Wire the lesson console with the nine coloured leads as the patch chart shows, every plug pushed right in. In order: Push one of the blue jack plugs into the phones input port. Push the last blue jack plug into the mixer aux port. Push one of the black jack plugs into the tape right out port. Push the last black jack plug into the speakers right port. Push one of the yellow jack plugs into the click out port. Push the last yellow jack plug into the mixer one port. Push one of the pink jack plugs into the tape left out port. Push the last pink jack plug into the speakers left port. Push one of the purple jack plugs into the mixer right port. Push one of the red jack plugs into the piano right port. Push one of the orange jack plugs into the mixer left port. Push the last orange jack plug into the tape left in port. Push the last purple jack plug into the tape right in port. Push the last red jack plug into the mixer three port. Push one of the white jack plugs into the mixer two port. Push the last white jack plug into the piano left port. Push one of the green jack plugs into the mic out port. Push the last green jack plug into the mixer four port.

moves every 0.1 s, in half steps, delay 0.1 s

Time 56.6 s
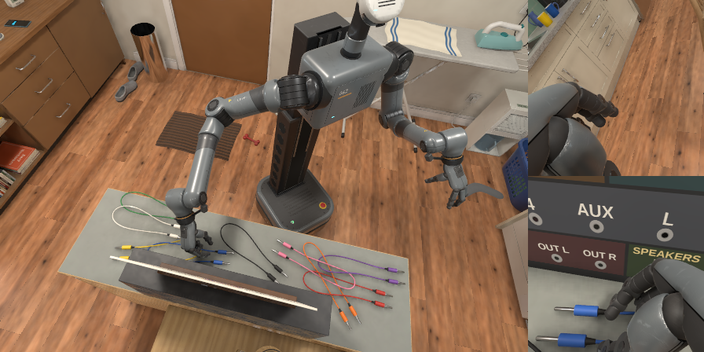C558 R458760329556583494469515406011t517528624i525566625m506544574r487540566e465698440 L673732378499600500450499587096t517513622i529394623m506393625r482393621e649731474

R516516498500498500500t501508498i500495498m500500499r500500499
R518522497t500501500i500498500m500500501r500500501
R517522496t500503499i499496499m500500499r500500499
R514520497t500505499i499493499m500500497r500500497
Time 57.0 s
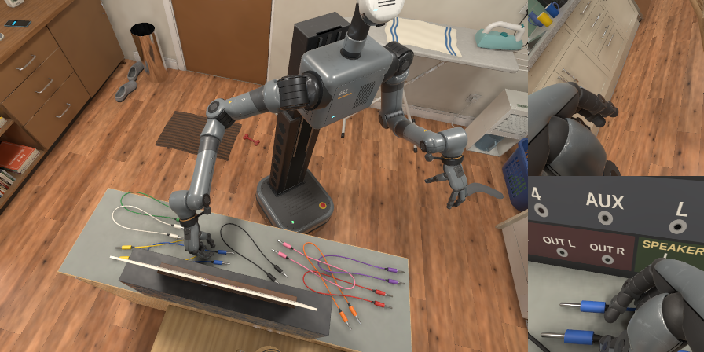C558 R461764328556583495469515406004t517532623i525562624m506544575r487540566e466700439 L673732378499600500450499587096t517513622i529394623m506393625r482393621e649731474

R510518499t500498501i500500501m500500501r500500501
R510514499t500499500i500501500m500500501r500500501
R513510499t500496501i501504501m500500502r500500502
R517504499
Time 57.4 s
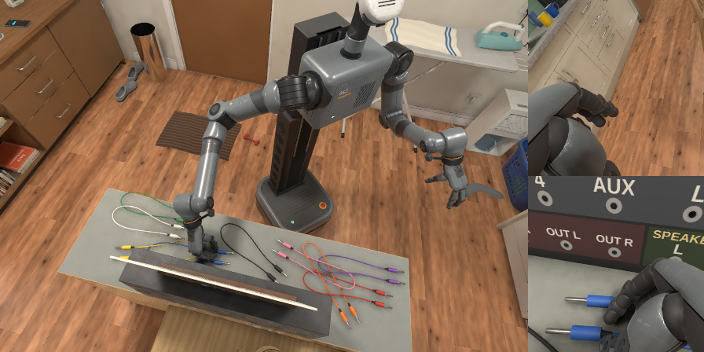C558 R464767328556583495469515406003t517532623i525561624m506544574r487540566e467702439 L673732378499600500450499587096t517513622i529394623m506393625r482393621e649731474

R517500499
hold
hold
hold
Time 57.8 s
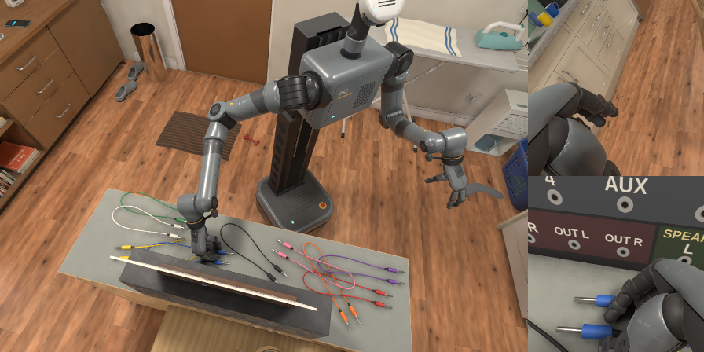C558 R466767328556583495469515406006t517531623i525562625m506544575r487540566e467702440 L673732378499600500450499587096t517513622i529394623m506393625r482393621e649731474

R500504500
R500508500
R500508500
R502508501
hold
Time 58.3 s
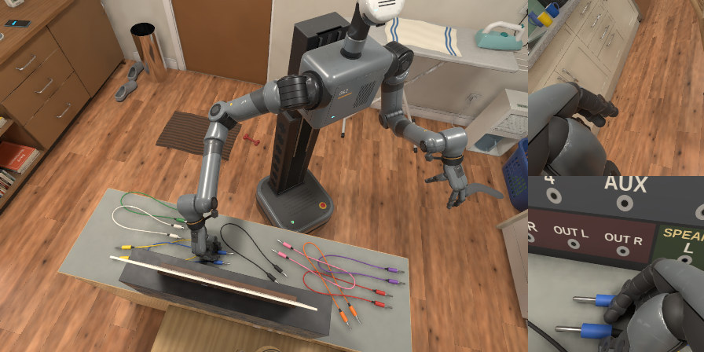C558 R466768328556583495469514406005t517531623i525561624m506544575r487540566e467702439 L673732378499600500450499587096t517513622i529394623m506393625r482393621e649731474

Ri500502501
Rt500503500i500499501
R501508503t500505500i500497500
Ri500496500
Rt500501500i500498500
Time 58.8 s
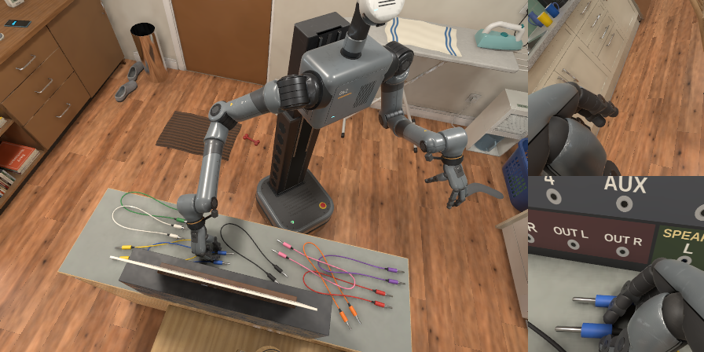C558 R466767328555583494469514406002t517533624i525560625m506544575r487540566e467702439 L673732378499600500450499587096t517513622i529394623m506393625r482393621e649731474

Rt500504498i499495498m500500499r500500499
Rt501508497i500491496m500500497r500500497
Rt501510497i499490496
Rm500500497r500500497
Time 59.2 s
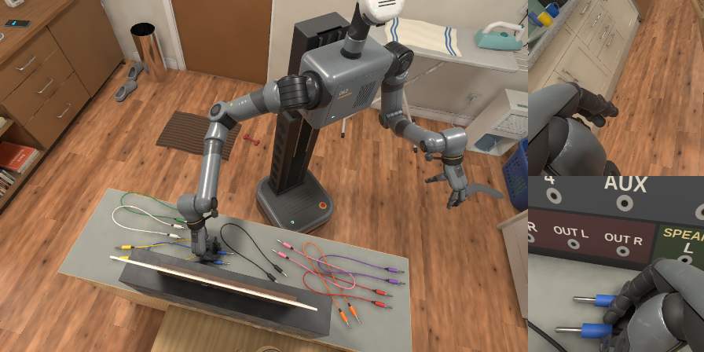C558 R466768328556583494469514406001t517534623i525558624m506544572r487540564e467702439 L673732378499600500450499587096t517513622i529394623m506393625r482393621e649731474

Rm500500497r500500497
Rm500500497r500500497
hold
Rt501511496i499489496m500500497r500500497
R502506501t502517494i499484493m500500497
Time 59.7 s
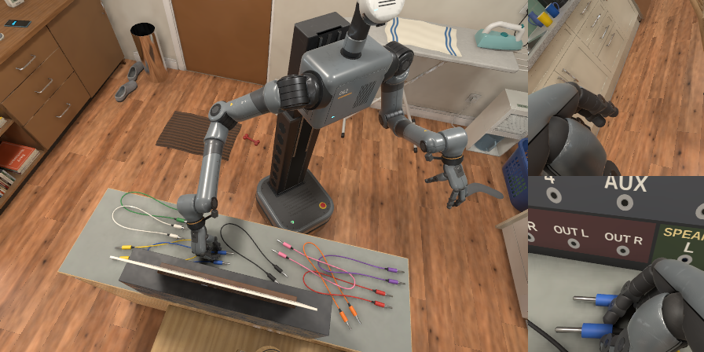C558 R466768328556583495469514406001t517534623i525558624m506544569r487540560e467702439 L673732378499600500450499587096t517513622i529394623m506393625r482393621e649731474

R502502501t502518494i499483493m500500497r500501498
Rm500500497r500501498
hold
R499500502
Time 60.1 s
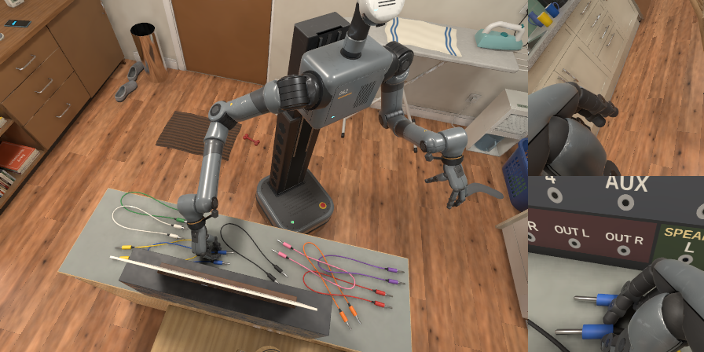C558 R466768328556583495469515406000t516535623i524558624m506544565r487541557e467702439 L673732378499600500450499587096t517513622i529394623m506393625r482393621e649731474

R497500501m500501499r500501499
Rt503514495i499486494
R493500500t503508498i499491497r500501499
R484498502t503506499i499493498
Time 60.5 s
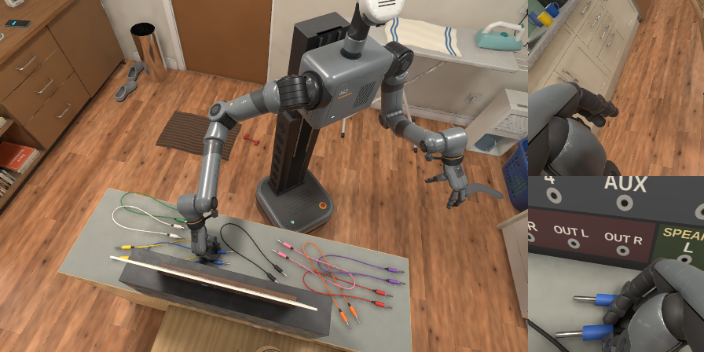C558 R466767328556583495469515406000t515535623i524558624m506545563r486542556e467702439 L673732378499600500450499587096t517513622i529394623m506393625r482393621e649731474

R476494501
R466490502t503507498
R463486502
R465478503
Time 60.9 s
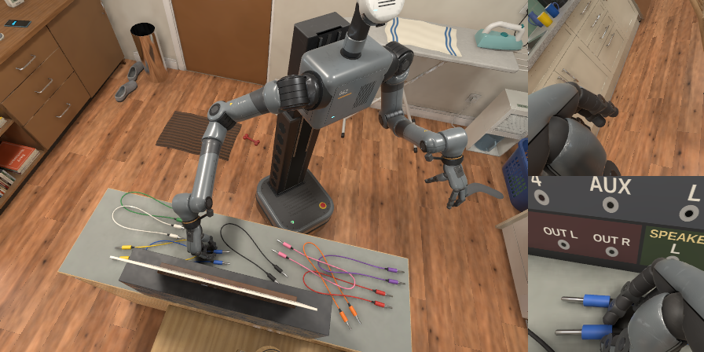C558 R460766328556583495469515406001t516534623i525558625m506545563r486543556e466701438 L673732378499600500450499587096t517513622i529394623m506393625r482393621e649731474

R470468502
R477460502
R486456500e485476505
R491464499
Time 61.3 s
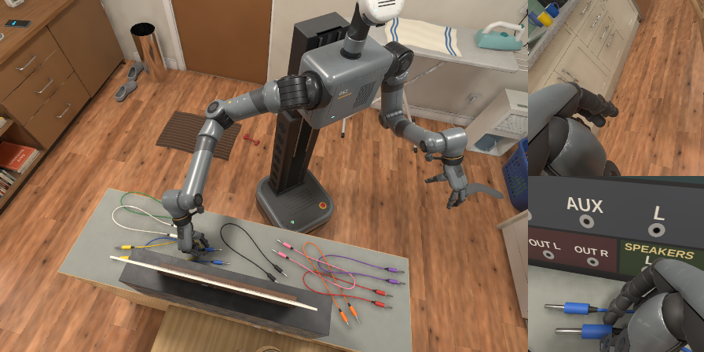C558 R454759329556583495469515406001t517534623i525558625m506545563r486543556e464697438 L673732378499600500450499587096t517513622i529394623m506393625r482393621e649731474

R494478501
R497490501
hold
hold
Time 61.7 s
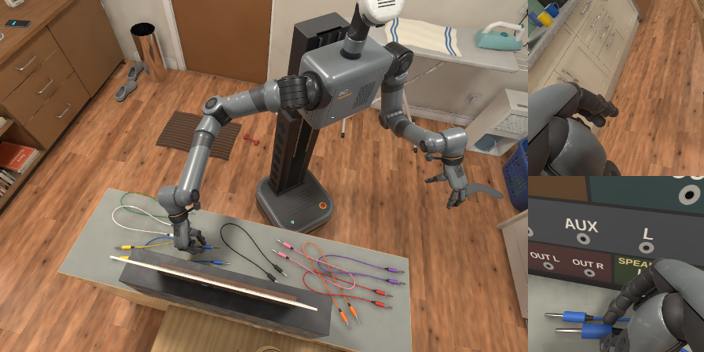C558 R453755329556583495469515406001t517534623i525558625m506545563r486543556e463696439 L673732378499600500450499587096t517513622i529394623m506393625r482393621e649731474

R507498500500502500500
R516496501500506500500
R531492503500516500500
R547488504500524500500
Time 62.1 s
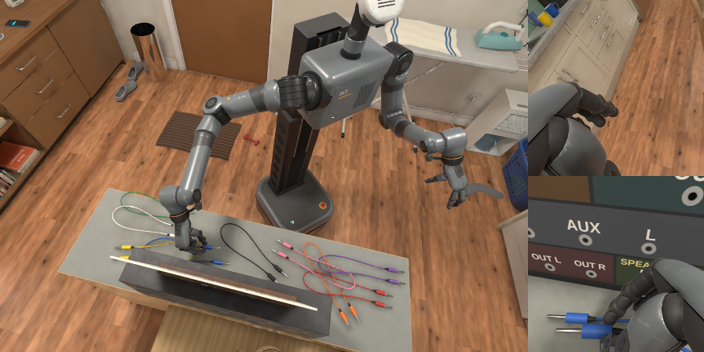C558 R455754329555583493466515407001t517534623i525558625m506545563r486543556e463695442 L673732378499600500450499587096t517513622i529394623m506393625r482393621e649731474

R562486504499530502500t502509497i499492497
R573484504499534502500t502511497i499490496
R578482505500536500500t502512496i499488495
R579482503500536500500t503514495i499486494
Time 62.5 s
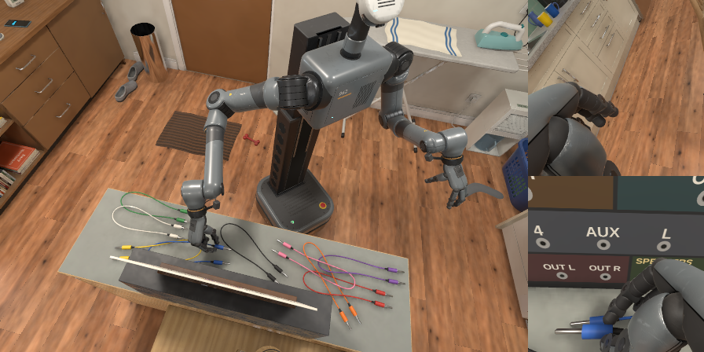C558 R469751330552583481446515417001t516534623i524558624m506545563r486543556e468699451 L673732378499600500450499587096t517513622i529394623m506393625r482393621e649731474

R579480503497538501500t504516495i499485494
R577482502497538501500t504518494i498483493
R577484502500538500500
R575486501500538500500
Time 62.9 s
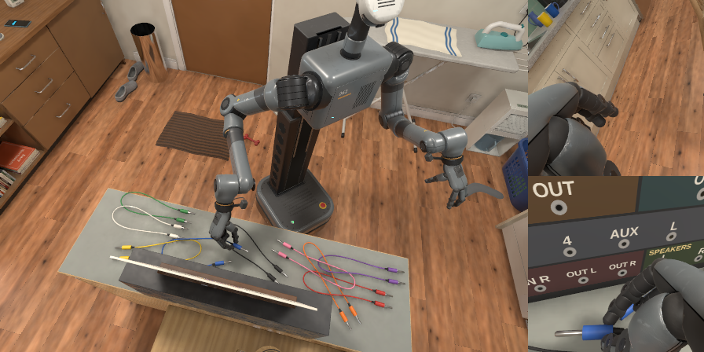C558 R486748331545583467426515435000t515535623i524558624m506545563r486543556e482713454 L673732378499600500450499587096t517513622i529394623m506393625r482393621e649731474

R573492497500538500500t505517494
R571498493500538500500
R568504491499538502500
R565508487499536502500e553540458
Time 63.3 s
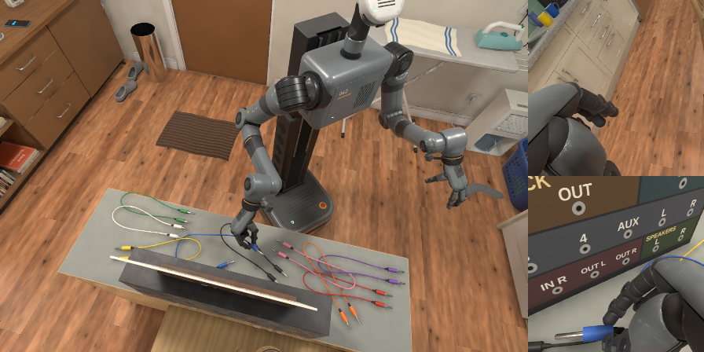C558 R501746330535583456410515458000t515535623i524558624m506545563r486543556e496725449 L673732378499600500450499587096t517513622i529394623m506393625r482393621e649731474

R565510487500536500500e531528448
R561510487500536500500t506511496i499488495e526524445
R551508488500530500500t505507498i499493497e531522451
R540508490500522500500e523514460
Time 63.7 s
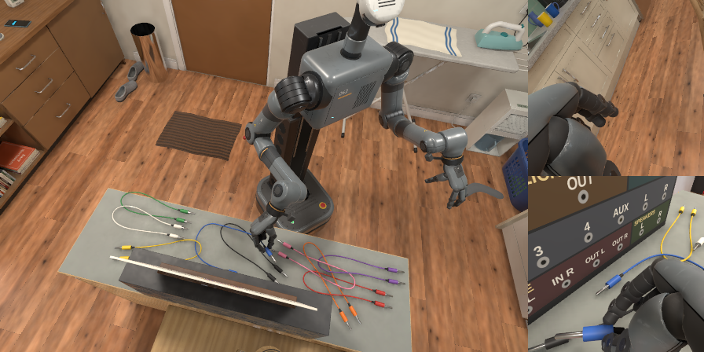C558 R513748327523583449403515480000t516535623i524558624m506545563r486543556e501729441 L673732378499600500450499587096t517513622i529394623m506393625r482393621e649731474

R522504495500512500500e508506477
Re499502490
R500500500
R500500500
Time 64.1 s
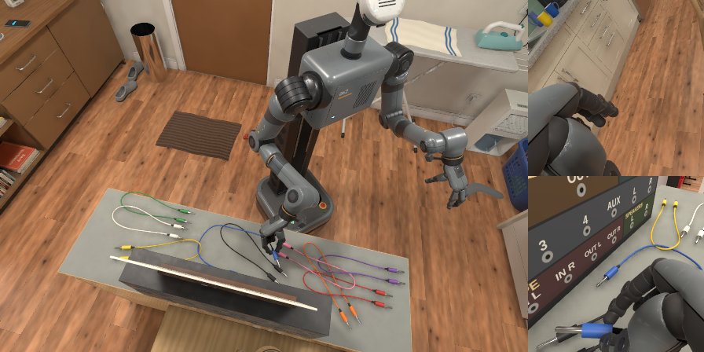C558 R518749326517583447401514491001t517534623i525559624m506545563r486543556e504731435 L673732378499600500450499587096t517513622i529394623m506393625r482393621e649731474

R503500499500502500500
R516502498500508500500
R532506494500516500500e515508469
R547510490500526500500e521510449
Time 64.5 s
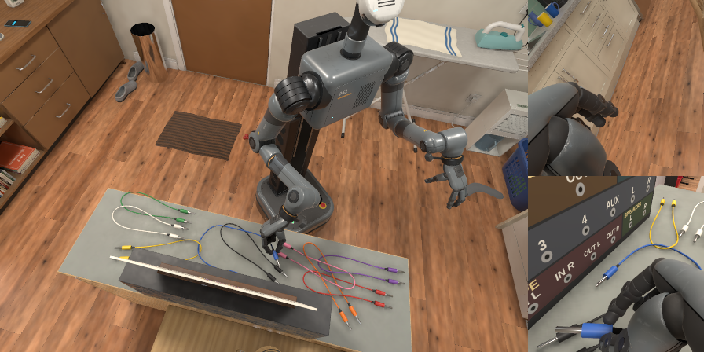C558 R519749326516583446401515493001t517534623i525559624m506545563r486543556e506732434 L673732378499600500450499587096t517513622i529394623m506393625r482393621e649731474

R556512486500532500500e545514441
R564512486500536500500e567514443
R565510487500536500500e580512447
R564510489500534500500e589506455
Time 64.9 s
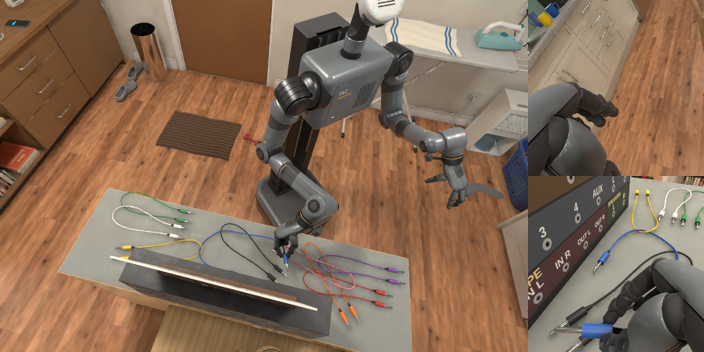C558 R532752323502583444403515519001t517534623i525559624m506545563r486543556e519735420 L673732378499600500450499587096t517513622i529394623m506393625r482393621e649731474

R561512487500532500500
R552514481500528500500
R541516477502524501500
R527520470503518499500
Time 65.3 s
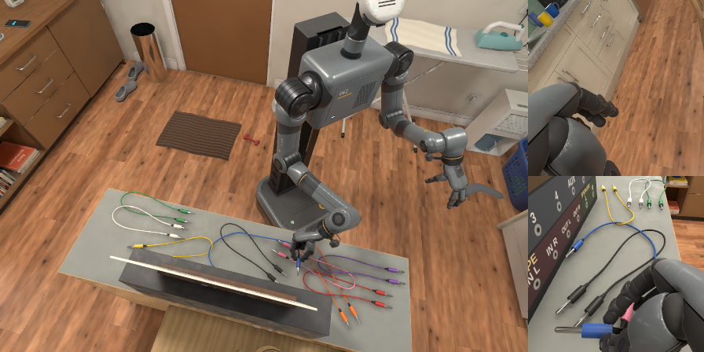C558 R543754319489583445410515540001t517534623i525559624m506545563r486543556e535734411 L673732378499600500450499587096t517513622i529394623m506393625r482393621e649731474

R514522464501510498500
R502522461
R496520462t501507498
R495516471t502509498i499490497
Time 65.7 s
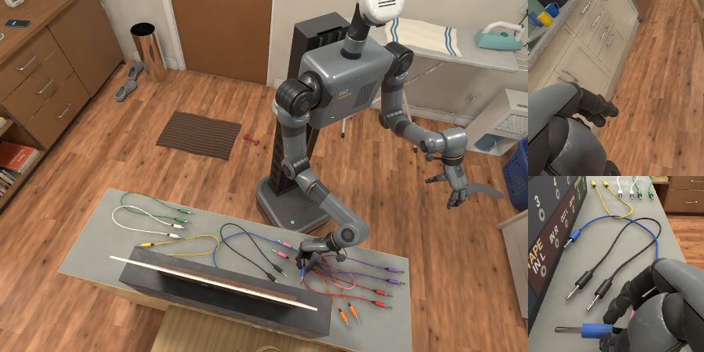C558 R546759311485583447413514547001t517534623i525559624m506545563r486543556e539732404 L673732378499600500450499587096t517513622i529394623m506393625r482393621e649731474

R496510483t502507498i499492497
R498504492
R499500497
hold
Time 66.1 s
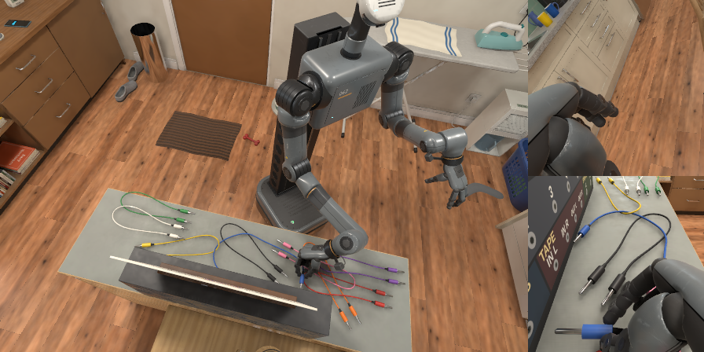C558 R545761308486583447413515547001t517534623i525558624m506545563r486543556e539731402 L673732378499600500450499587096t517513622i529394623m506393625r482393621e649731474

Ri499492498
hold
R499500494
R499498487497502501500
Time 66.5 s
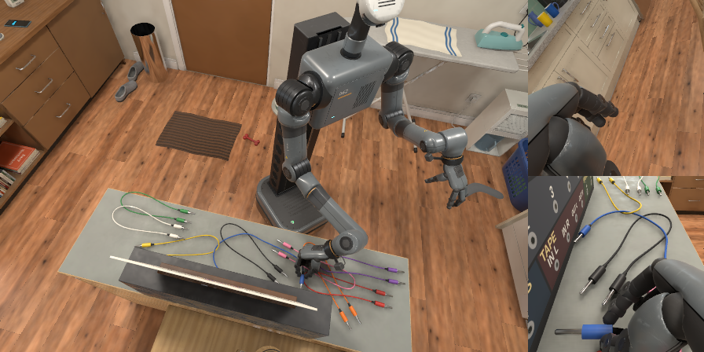C558 R545761308486583447413515547001t517534623i525558625m506545563r486543556e539731402 L673732378499600500450499587096t517513622i529394623m506393625r482393621e649731474

R499498480497504501500
R496498476
R495498478
R496500483
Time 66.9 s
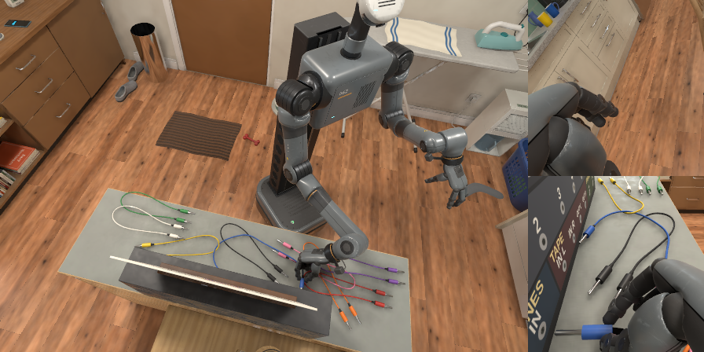C558 R544760303484583446414515548001t517534623i525558625m506545563r486543556e540730398 L673732378499600500450499587096t517513622i529394623m506393625r482393621e649731474

R499500487497500501500
R498498492
R499500497500500500500
hold
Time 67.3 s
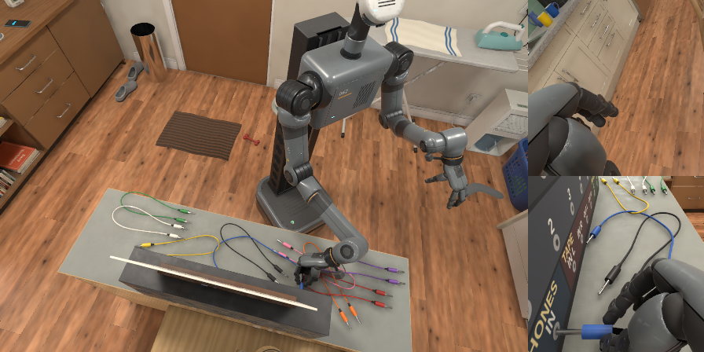C558 R544760301484582445414515548001t517534623i525558625m506545563r486543556e540729396 L673732378499600500450499587096t517513622i529394623m506393625r482393621e649731474

R500500500
hold
hold
R499500494
R499502490
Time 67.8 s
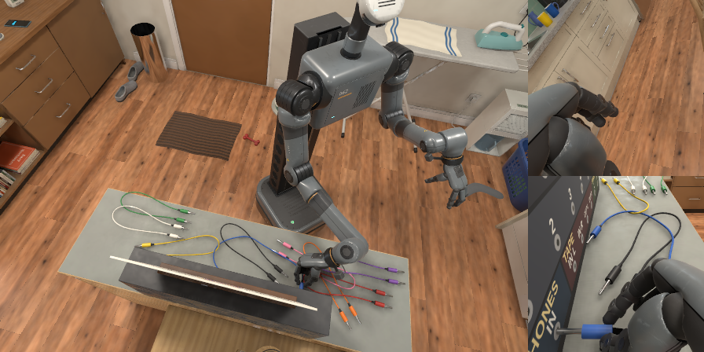C558 R544760301484582445414515548001t517534623i525558625m506545563r486543556e540729396 L673732378499600500450499587096t517513622i529394623m506393625r482393621e649731474

R498502489
R498502489
hold
hold
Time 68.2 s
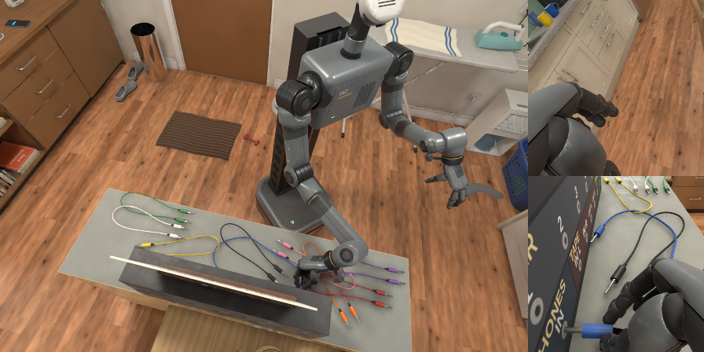C558 R543761299484582446414515548001t517534623i525559625m506545563r486543556e540728394 L673732378499600500450499587096t517513622i529394623m506393625r482393621e649731474

Rt502509498i499490496
R499500497t502511497i499488495
Rt503515495i499484493r500500501
Rt504522491i498478489
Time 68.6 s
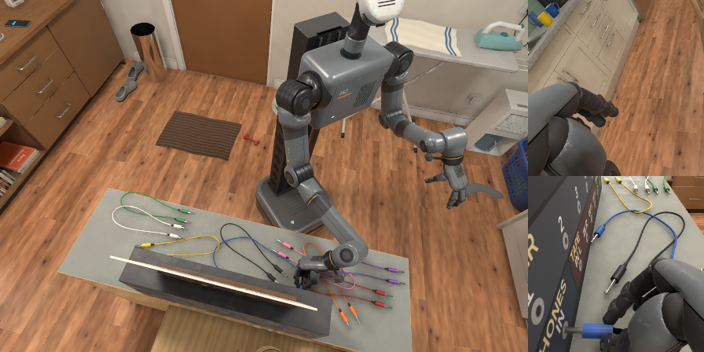C558 R543761299484582446414515548000t516535623i524558624m506545563r486543556e540728394 L673732378499600500450499587096t517513622i529394623m506393625r482393621e649731474

R500500496t505525490i498476488
R502500494i498476488
R500498493i498475488
R499498490
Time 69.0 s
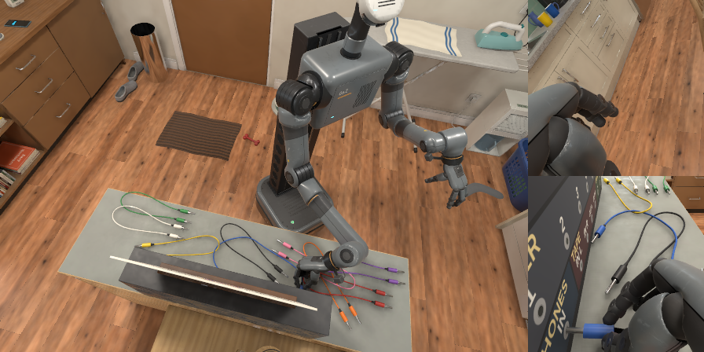C558 R543760298484582446414515548000t515536623i524557624m506545563r486543557e540728394 L673732378499600500450499587096t517513622i529394623m506393625r482393621e649731474

R500500486
R501502484
R501500484
R500500486
